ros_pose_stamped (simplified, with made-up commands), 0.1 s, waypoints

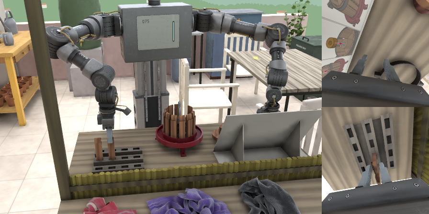R 463 -299 132, 0 0 -100, 99 -11 0, 24. L 455 480 50, 0 0 -100, -99 -12 0, 48. Base. Camera 1662 -349 802, -89 21 -41, 23 97 -2
right_pose: {position: {x: 0.4633, y: -0.2990, z: 0.1316}, orientation: {x: 0.745, y: 0.667, z: -0.002, w: 0.000}}
right_gripper: {position: 0.0238}
left_pose: {position: {x: 0.4549, y: 0.4801, z: 0.0502}, orientation: {x: -0.747, y: 0.664, z: -0.002, w: 0.001}}
left_gripper: {position: 0.0482}
base: {forward: 0.0000, left: 0.0000, turn_left: 0.000}

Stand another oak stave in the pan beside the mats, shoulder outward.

right_pose: {position: {x: 0.4637, y: -0.2995, z: 0.1316}, orientation: {x: 0.745, y: 0.667, z: -0.002, w: 0.000}}
left_pose: {position: {x: 0.4550, y: 0.4796, z: 0.0504}, orientation: {x: -0.747, y: 0.664, z: -0.002, w: 0.001}}
